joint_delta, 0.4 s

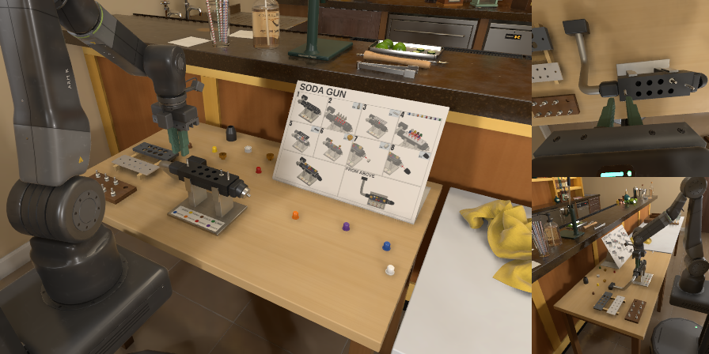R joints -17 20 108 0 52 18, 414 39 946, 0 -1 -100, -1 -100 1, 19. Torso joints 428. Base. Camera -220 -609 1416, 72 44 -54, 51 -86 -2

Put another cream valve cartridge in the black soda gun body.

R346506491506502650500 B500500500
